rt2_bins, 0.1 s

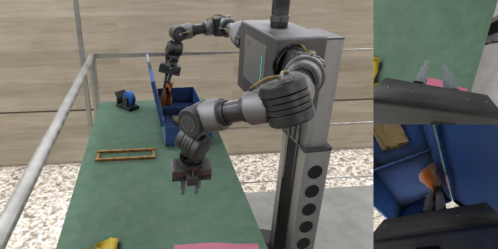R 377 -641 142, 23 -3 -97, 96 -12 23, 3. L 436 343 143, -2 -34 -94, -100 7 0, 30. Base. Camera 615 1271 786, -16 -90 -41, -98 18 0

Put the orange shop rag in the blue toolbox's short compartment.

0 127 126 128 127 129 117 249 128 128 128 128 128 128 185 128 128 128
